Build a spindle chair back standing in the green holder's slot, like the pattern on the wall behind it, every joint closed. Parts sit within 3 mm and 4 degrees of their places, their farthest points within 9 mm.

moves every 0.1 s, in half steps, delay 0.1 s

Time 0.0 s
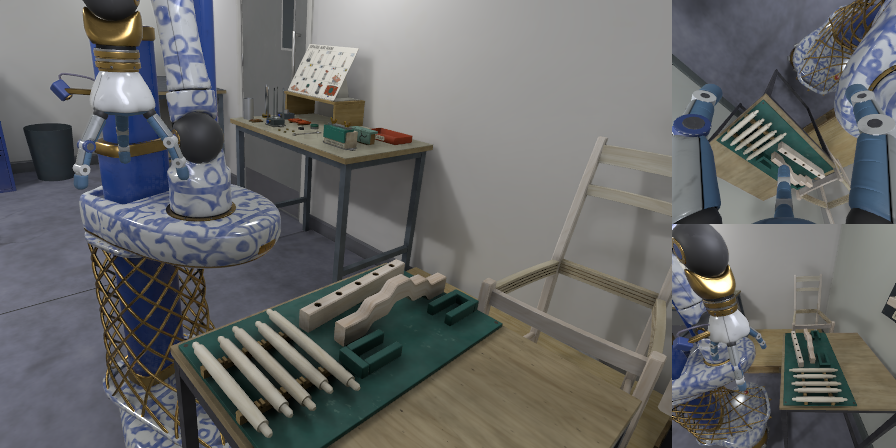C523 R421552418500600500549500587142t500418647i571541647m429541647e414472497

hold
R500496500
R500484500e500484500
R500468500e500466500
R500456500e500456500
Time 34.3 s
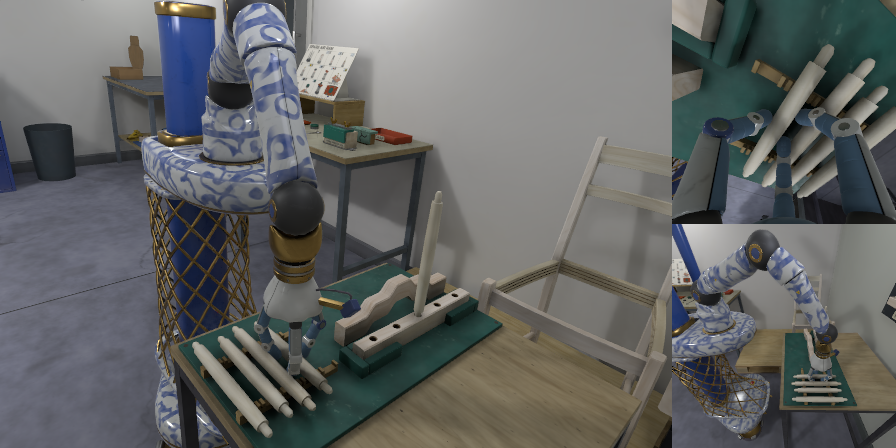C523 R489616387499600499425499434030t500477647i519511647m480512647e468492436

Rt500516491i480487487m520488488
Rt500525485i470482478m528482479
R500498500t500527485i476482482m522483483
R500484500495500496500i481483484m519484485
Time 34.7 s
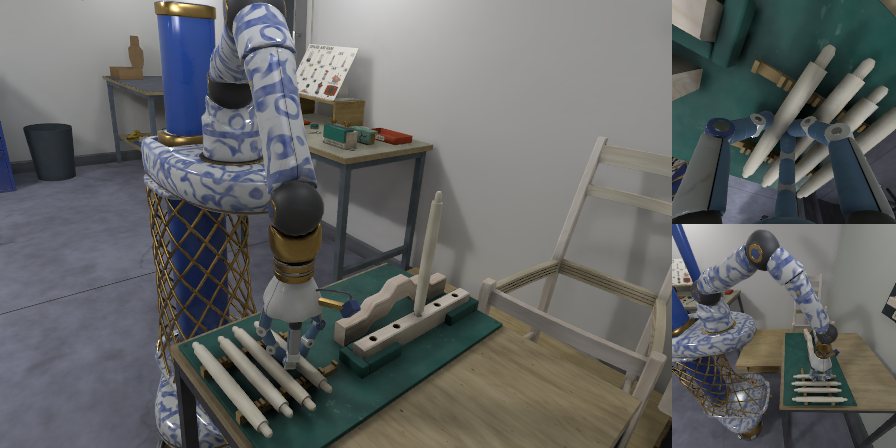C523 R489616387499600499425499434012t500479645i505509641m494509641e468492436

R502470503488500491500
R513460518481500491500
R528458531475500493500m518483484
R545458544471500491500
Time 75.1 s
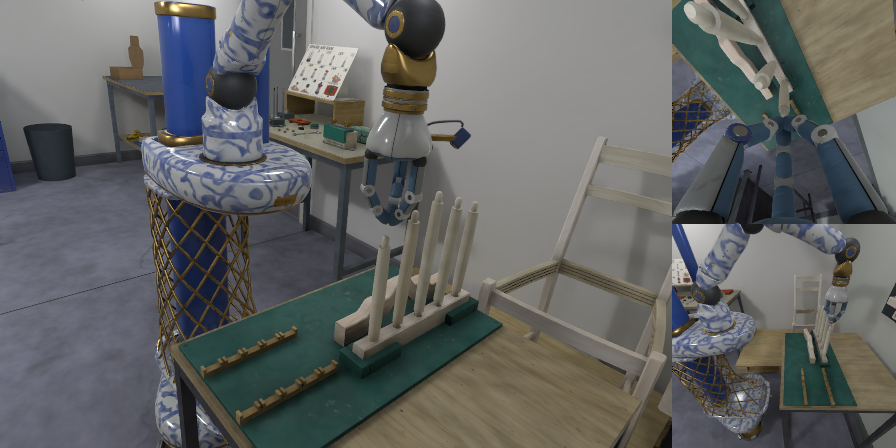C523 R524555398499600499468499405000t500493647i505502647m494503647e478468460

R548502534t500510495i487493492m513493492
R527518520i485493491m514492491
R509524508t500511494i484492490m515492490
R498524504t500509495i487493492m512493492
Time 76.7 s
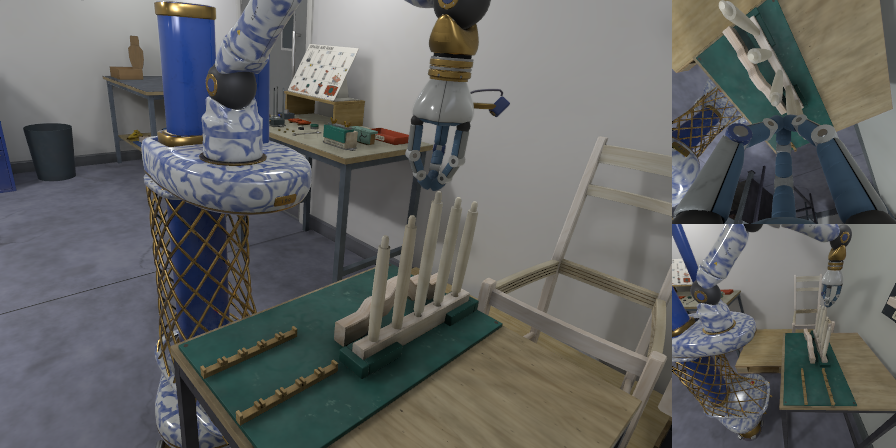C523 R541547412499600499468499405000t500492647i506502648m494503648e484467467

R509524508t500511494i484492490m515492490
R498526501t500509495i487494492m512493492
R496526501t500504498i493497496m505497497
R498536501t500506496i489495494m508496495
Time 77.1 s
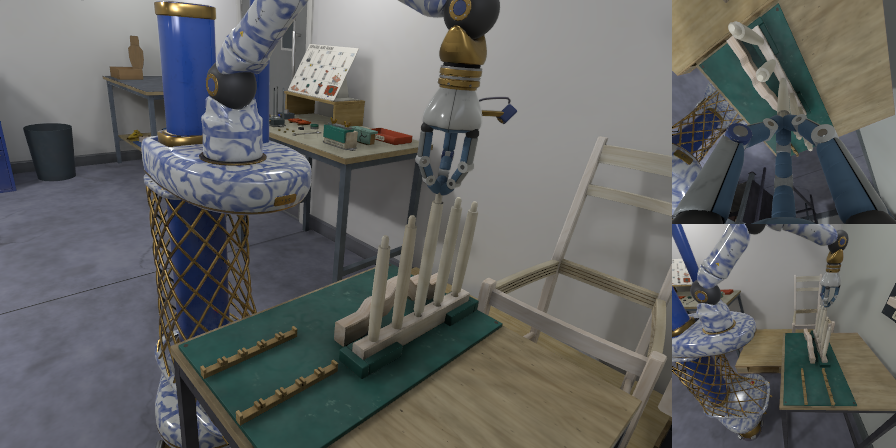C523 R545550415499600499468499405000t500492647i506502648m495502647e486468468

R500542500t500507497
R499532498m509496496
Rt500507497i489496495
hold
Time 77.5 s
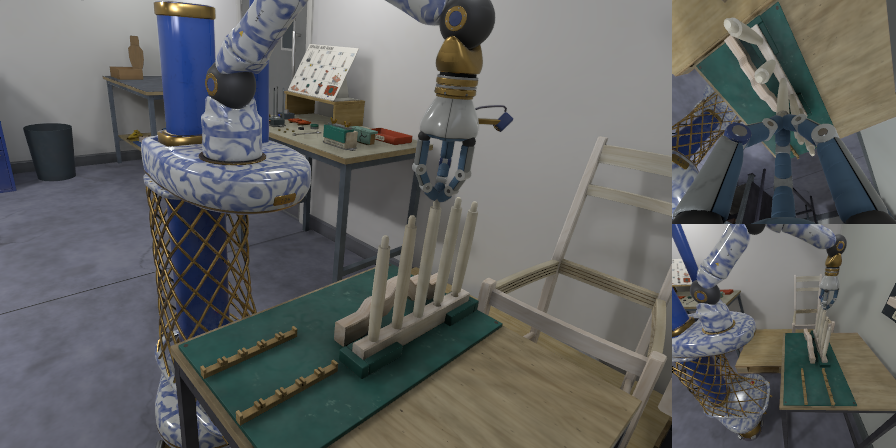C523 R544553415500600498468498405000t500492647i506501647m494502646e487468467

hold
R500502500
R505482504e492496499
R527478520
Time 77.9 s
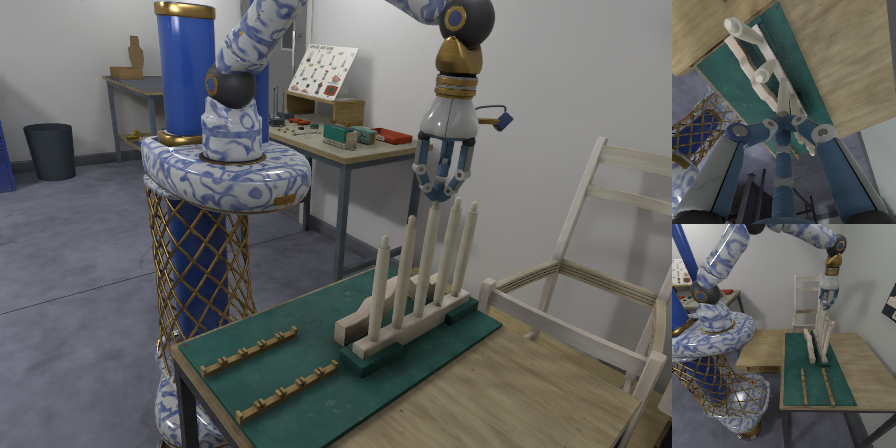C523 R544552415499600499468499405000t500493647i505501647m494503647e487468468

R547486537t500507497i490496494m510494494
R554506542t500508496i489495493m511493493
R546522536t500509495i488494492m513493492
R527526520t500510495i486493491m514492491
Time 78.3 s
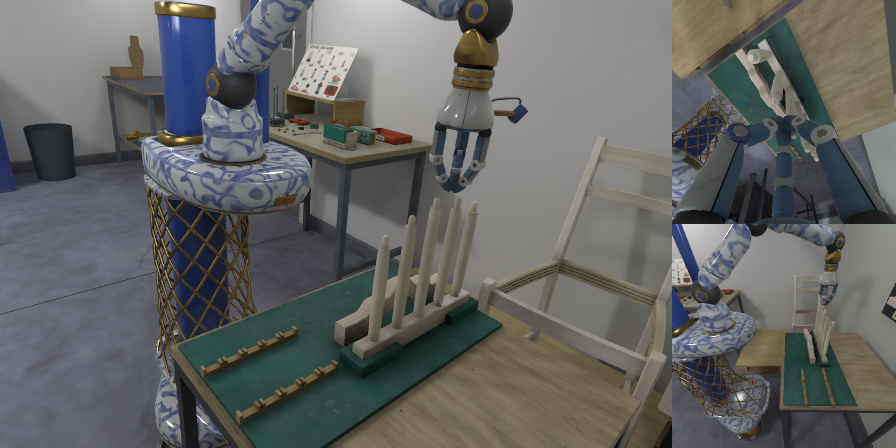C523 R553550421499600499468499405000t500492647i506502648m494503648e490470469

R510526507t500511494i485492490m515492490
R498524504t500512494i484492490m516491490
R495524504t500506497i491496495m508496495
R495536504t500513493i482491488m517490489
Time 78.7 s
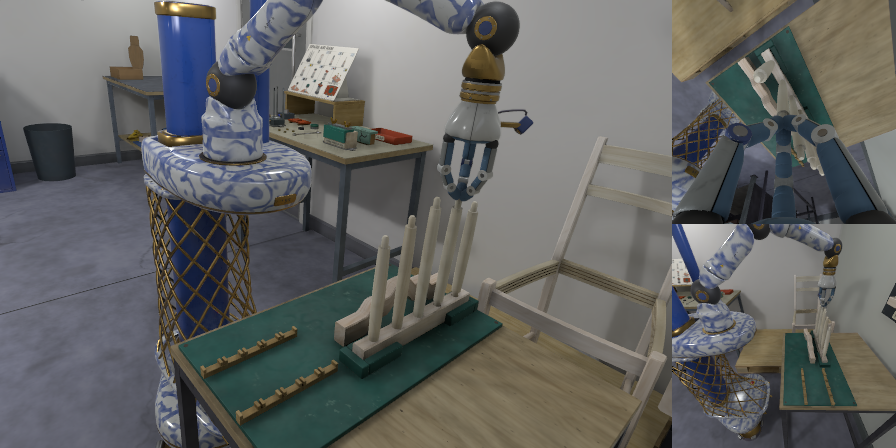C523 R556555424499600499468499405000t500492647i506502648m495503647e492471470

R498542501t500512493i483492489m515492490
R498532501t500508497i488495494m510495495
R498524501t500507497i489495495m509496496
R502504499
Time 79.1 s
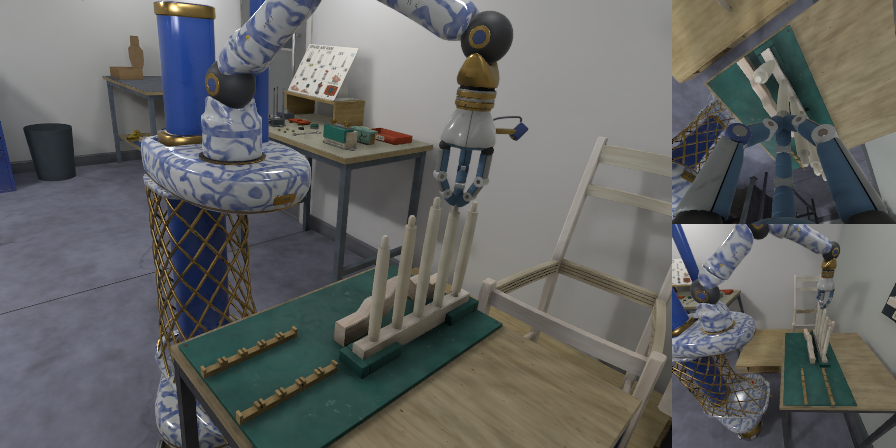C523 R555558425500600498468498405000t500493647i506502647m494503647e493471469

R504482502t500506497
R525480521m509495495
R547486540i490495494
R554506542t500508496i489494493m510494494
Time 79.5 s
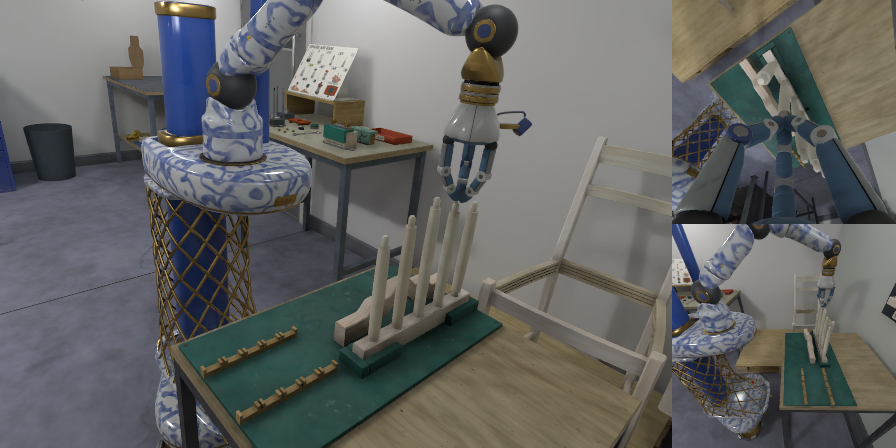C523 R558555426499600499468499405000t500493647i506502648m495503647e493472471

R546518536i487494492m512493493
R525526521t500510495i486493491m513493492
R509526508t500511494i485493490m514492491
R498526501i484492489m515491490
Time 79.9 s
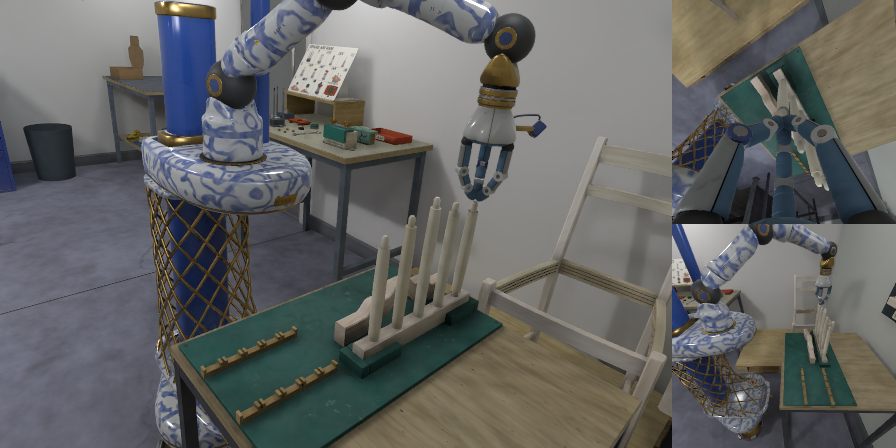C523 R567558434499600499468499405000t500492647i506502648m495503648e499476473

R496526501t500506497i492497495m508496495
R497538502t500507497i489495495m509495495
R498544501
R499534498
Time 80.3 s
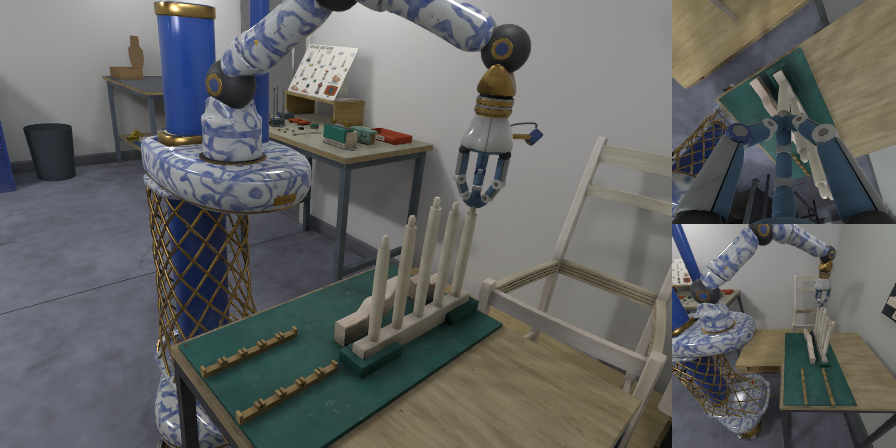C523 R567562434499600499468499405000t500492647i507502647m495503647e500476473

hold
hold
hold
R498502501t500505498i492497496m507496497
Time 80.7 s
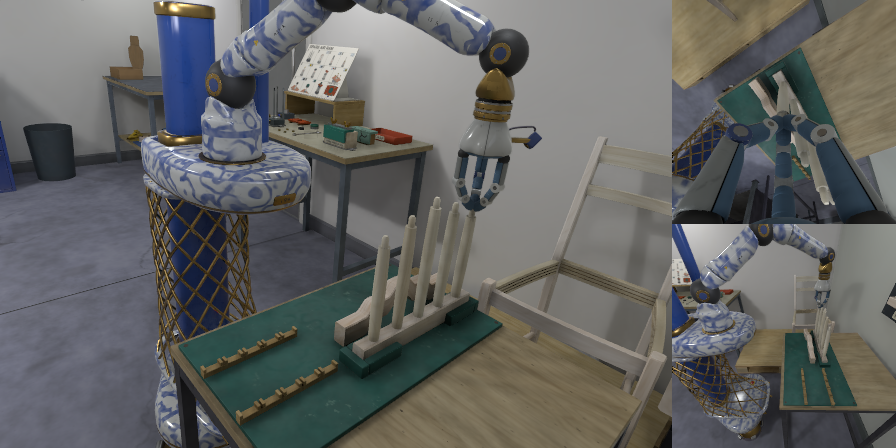C523 R567563434500600499468499405000t500493647i506501648m494503647e500477473

R497480500501498502500t500501499i497499499m502499499
R487466502500490500500t500499500i501500500m499500500
R470460507499480498500t500495499i505503499m495502499
R458472511499472498500t500491499i509506499m492505499
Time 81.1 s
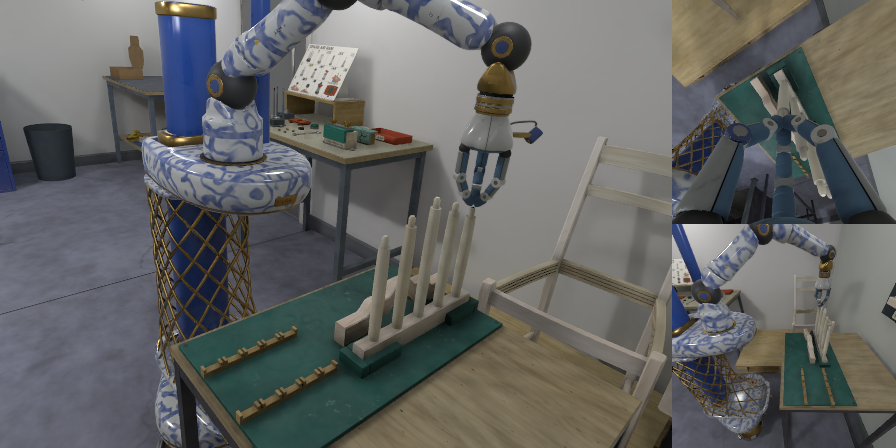C523 R566559434499600499471499404000t500491647i507502648m494503648e498474473

R454486512497468500500t500487499i512508498m488507499
R448500511497466500500t500484500i515510500m485509500
R444512512498462501500t500482500i516510500m484510500
R444526509498460501500t500482500i516510500m483510500
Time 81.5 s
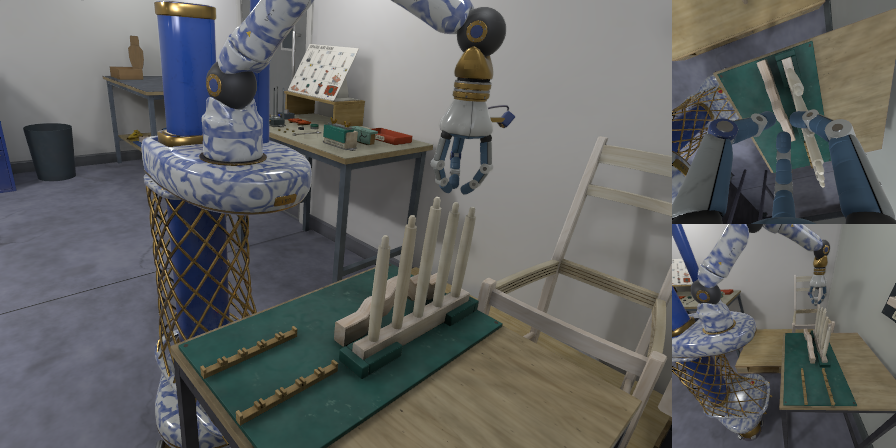C523 R556556437501600497493497400025t500478646i518509646m483509646e489465476

R446538508497460500500t500486500i513508500m486508500
R451550504497462500500t500493500
R457560499498462501500
R464570492498462501500
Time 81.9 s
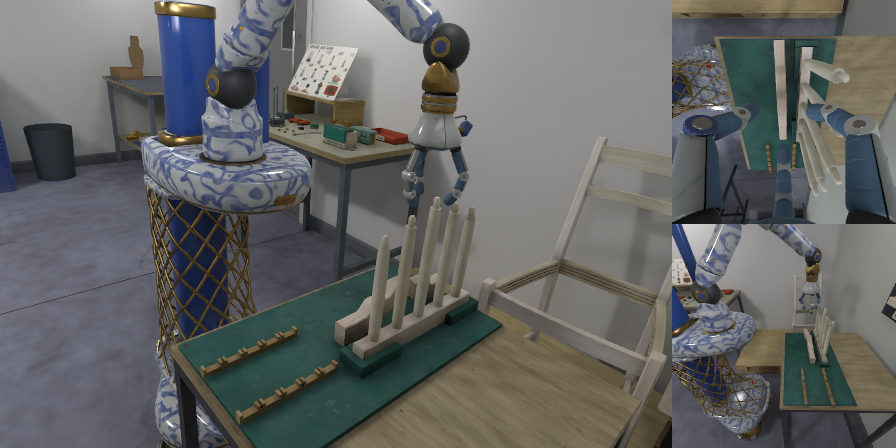C523 R545564438502600495522495403063t500460647i534519647m466519647e483460476

R468576484497462500500
R475578479497462500500
R481578477497464500500
R488572477497468500500
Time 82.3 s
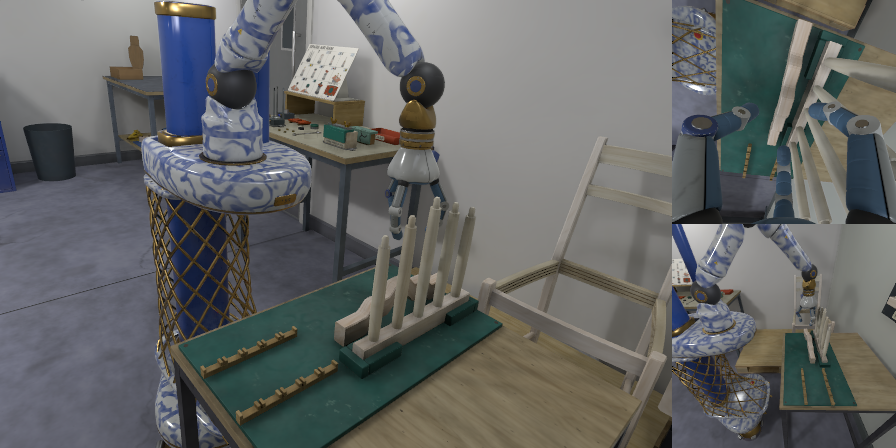C523 R538579435503600495548494413065t500459647i535520647m464520646e483464470

R493562480497472500500
R495544484500480500500
R499528488500486500500
R501512494
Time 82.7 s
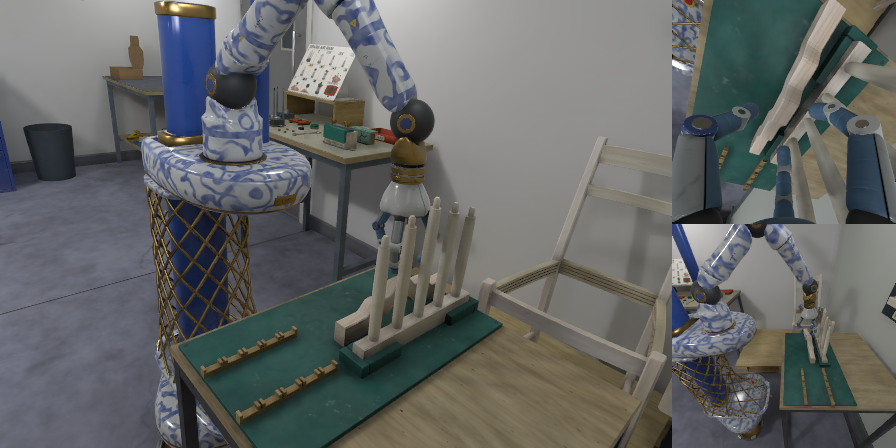C523 R536592431504600494565493425065t500459647i535520647m464520646e486471463

hold
hold
hold
R499508498
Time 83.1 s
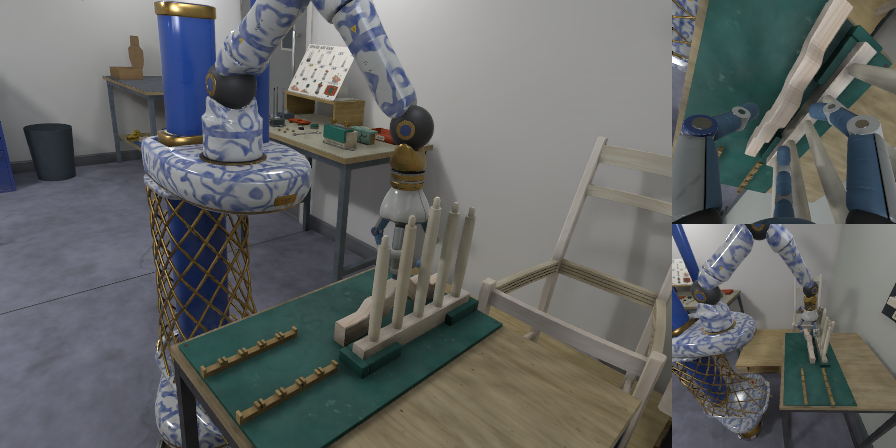C523 R537594430504600494567493427065t500459647i535520647m464520646e486472462

R500518497
R504530495
R504538495
R504542495e513528483
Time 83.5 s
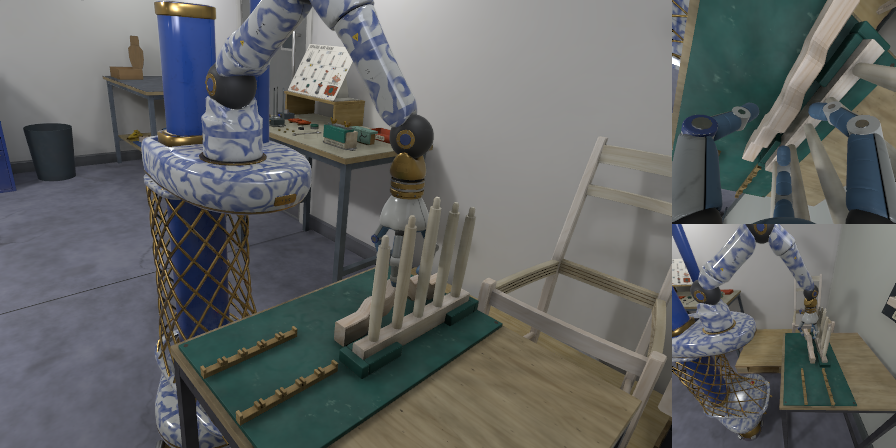C523 R537599429504600494567493426065t500459647i535520647m464520646e488475460

R505538496e511526484
R503528498
R502516499
R500508500
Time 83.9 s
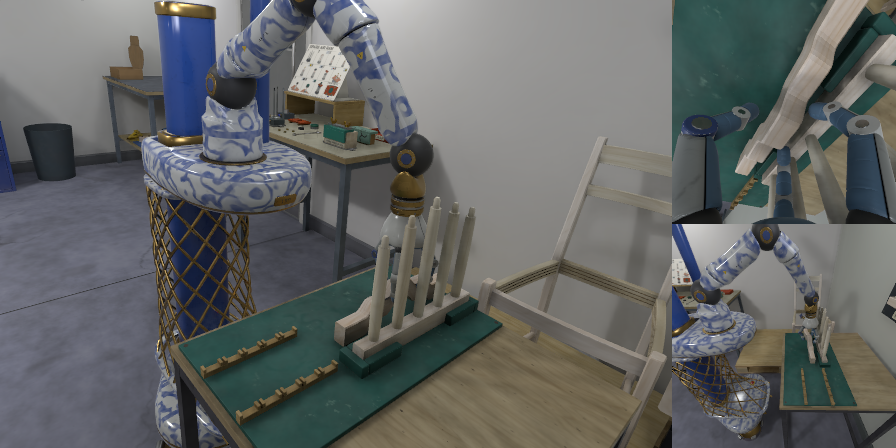C523 R538606429504600494567493426065t500459647i535520647m464520646e490480457

hold
hold
hold
Rt500514501i490494500m510494500
Rt500513502m510494501
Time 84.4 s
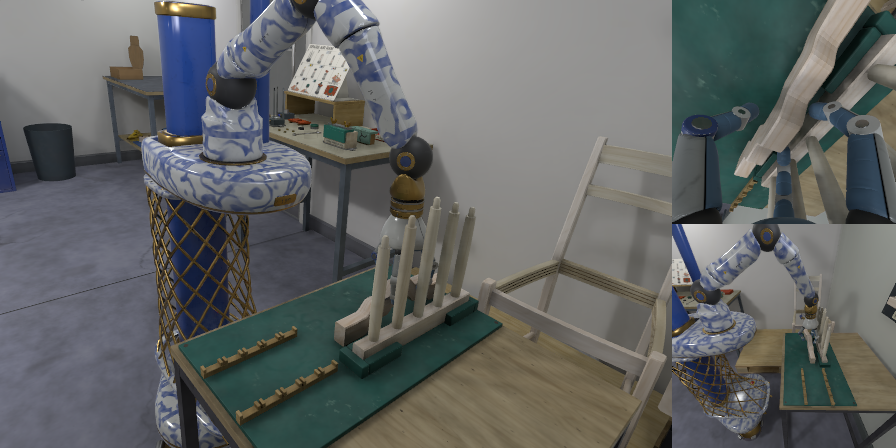C523 R538607429504600494567493426065t500460647i535520647m465520647e491481457

Rt500518498i490494500m510494500
Rt500520496i492496500m508496500
Rt500520494
Rt500518495i492495499m508495499
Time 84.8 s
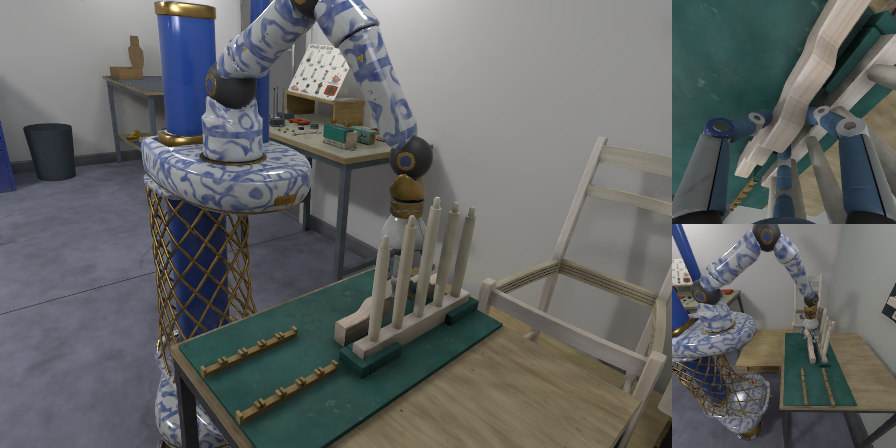C523 R538607429504600494567493426038t500478647i525516647m475516647e491481457

Rt500518494i490490497m511489497
Rt500518494i490485495m510485495
Rt500520493i490480493m510480493
Rt500520492i491480493m509479493
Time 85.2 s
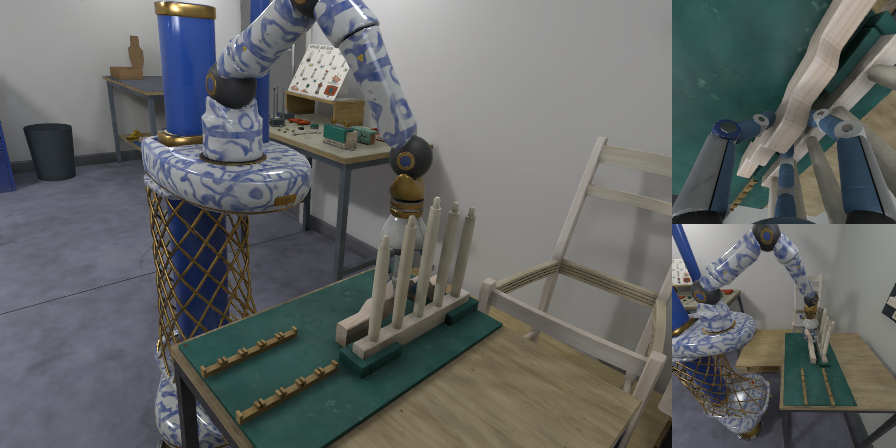C523 R538606429504600494567493426034t500481648i522518648m478518648e491481457

Ri491480493
hold
hold
R500494500
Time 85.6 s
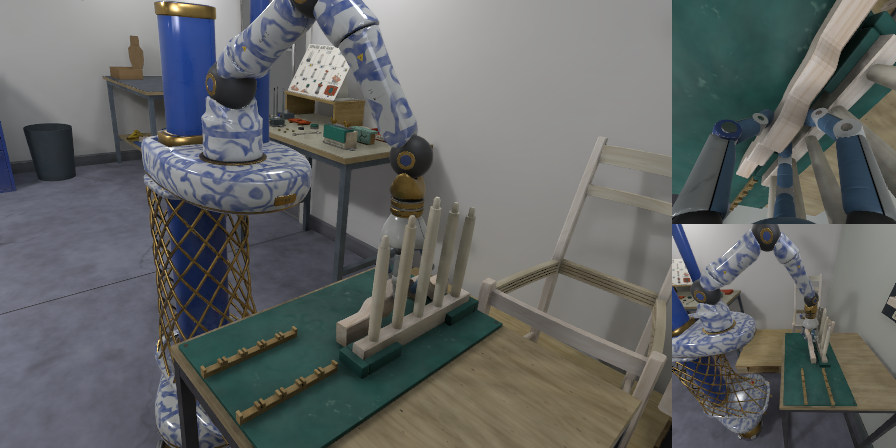C523 R538606429504600494567493426033t500479650i522515647m478515648e491481457

R498484501
R495466504
R492448506
R494426505
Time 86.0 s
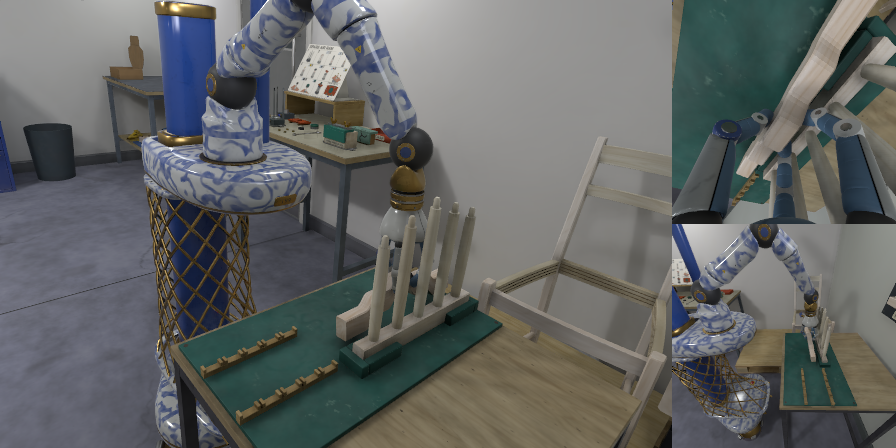C523 R537601429504600494567493426033t500478650i522514647m478514647e489478458

R492412503501500502500
R493402500502500503500
R494396495
R499390488505500504500
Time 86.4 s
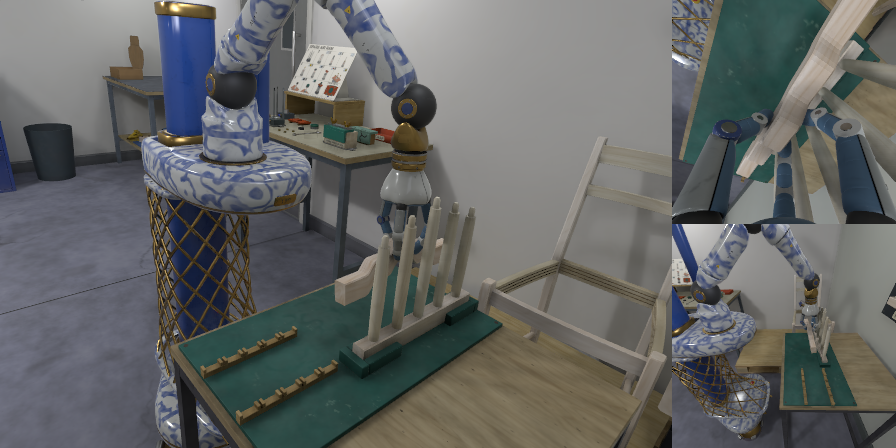C523 R535583430503600495567494426033t500478650i522514647m478514647e482468463

R504390485505502504500
R507396482505502504500
R509404481504500505500
R509416478504502505500
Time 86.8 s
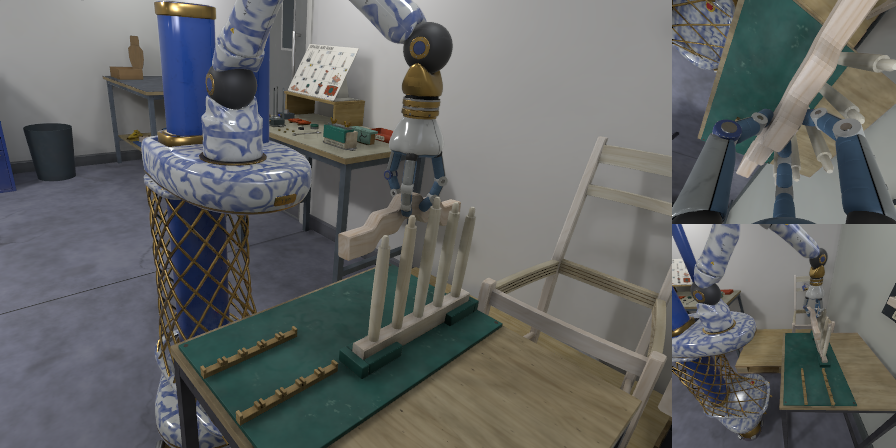C523 R536560427501600498567498426033t500478650i522514647m478514647e476461468

R510430480
R508450487504502502500
R504470492
R501488494
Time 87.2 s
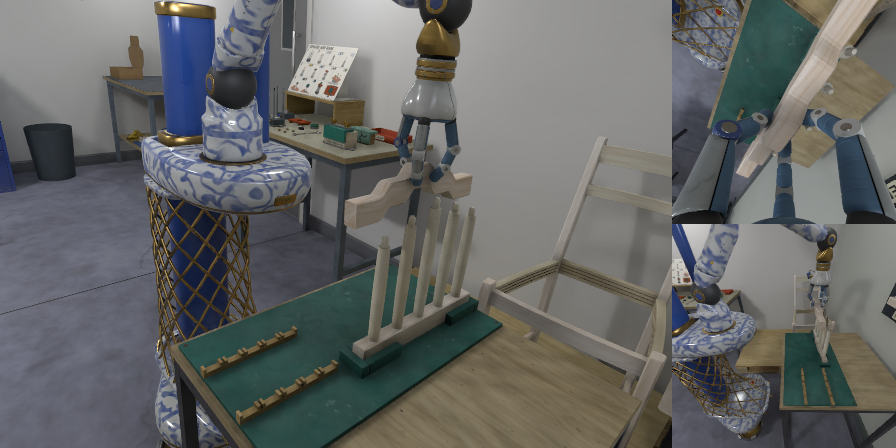C523 R538547424499600500566501425033t500478650i522514647m478514647e475460468

R500496497
R500498500
hold
R502498499
R507498490501500502500
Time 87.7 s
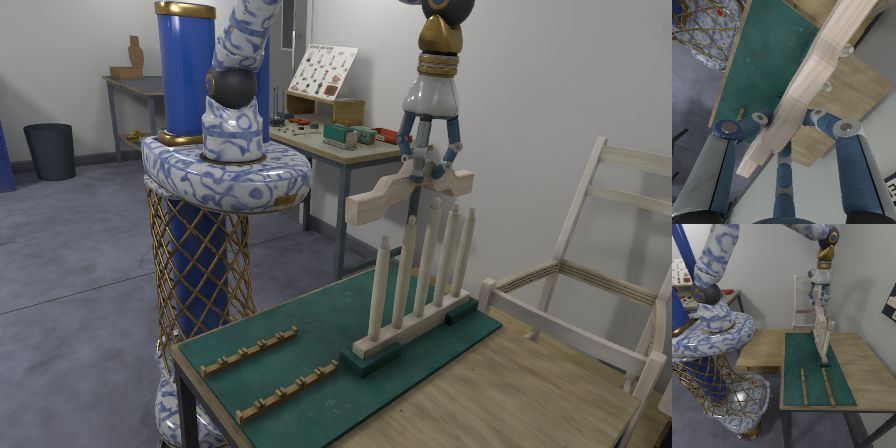C523 R538546423499600500566501425033t500478650i522514647m478514647e475461468

R517500480502498503500
R527502470504498505500
R533502463504500505500
R527504470502500503500
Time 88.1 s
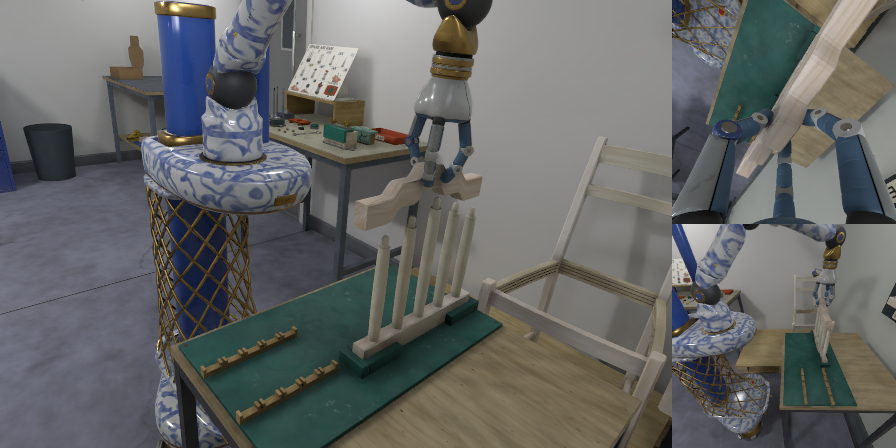C523 R542546418496600502566504425033t500478650i522514647m478514647e479465464

R519508479
R510510490500500500500
R503514498
R500514500
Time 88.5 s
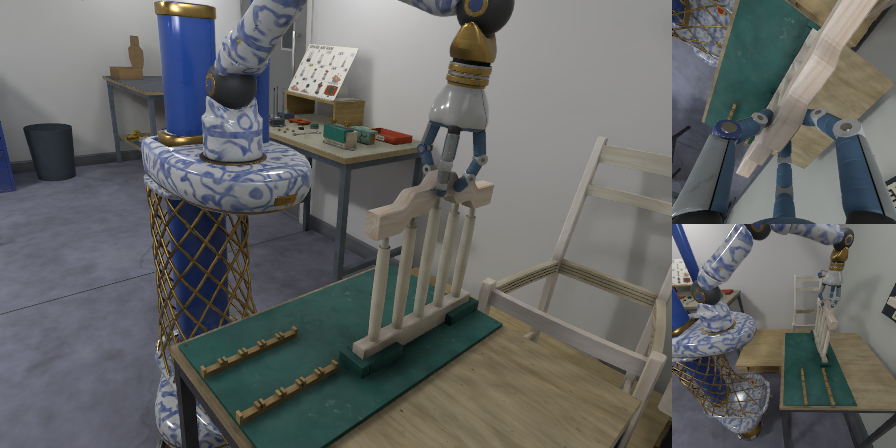C523 R546549414495600504566506425033t500478650i522514647m478514647e485472460

R498514501
R498518501
R500520500
R500518500
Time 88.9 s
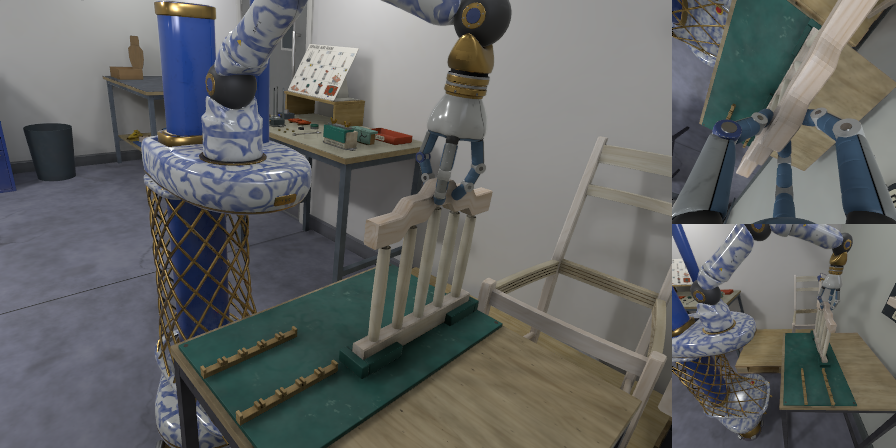C523 R545552414495600503566506425033t500478650i522514647m478514647e485473460

R500514500
R500508500
hold
hold
Rt500489498i510506500m490506500
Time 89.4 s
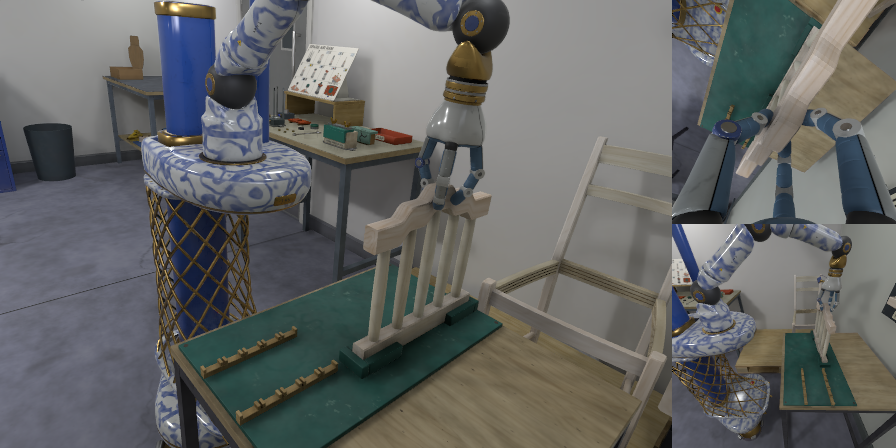C523 R545554414495600503566506425033t500478650i521514647m478513647e485473459

Rt500491497
Rt500491496i510505499m491505499
R498502501t500488498i511506500m489506500
Rt500490500m493504500
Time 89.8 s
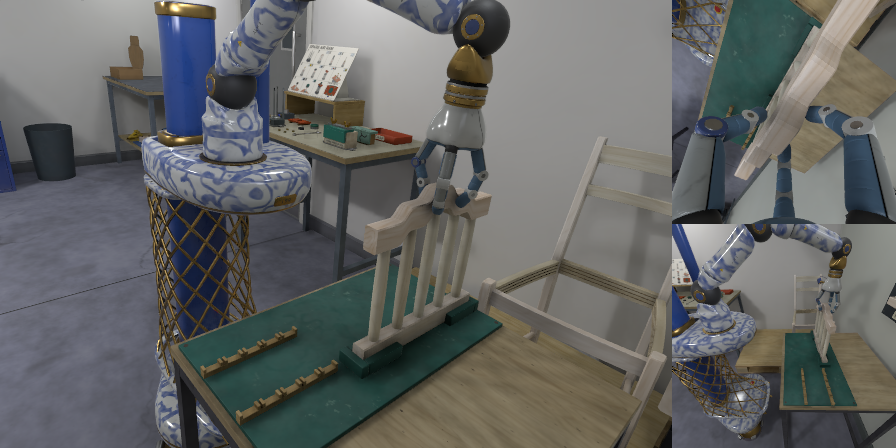C523 R546555414495600503566506425052t500469646i530519646m469518647e485474459

Rt500495501i504502501m496502500
Rt500501500i501500500
Rt500503500
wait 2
Rt500501500
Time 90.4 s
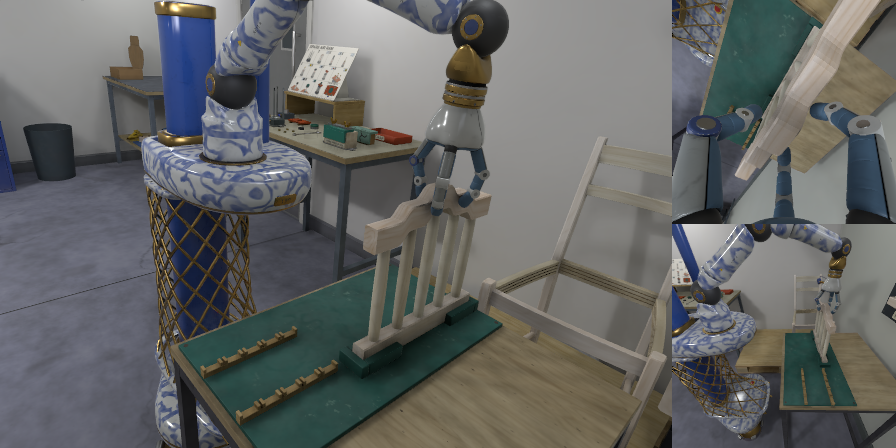C523 R545555414495600503566506425063t500464647i536521647m464521647e485474459

hold
R500496500
R500486500
R500472500
R500458500
R497448502
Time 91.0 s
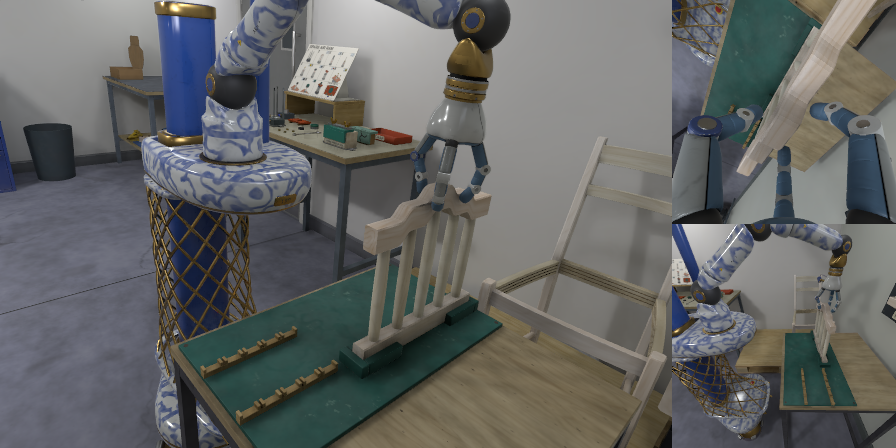C523 R545552414495600503566506425063t500464647i536521647m464521647e485473460

R486448515495504494500
R474454529492510489500
R462460543488516484500e432426555
R457466546487518482500e424426566
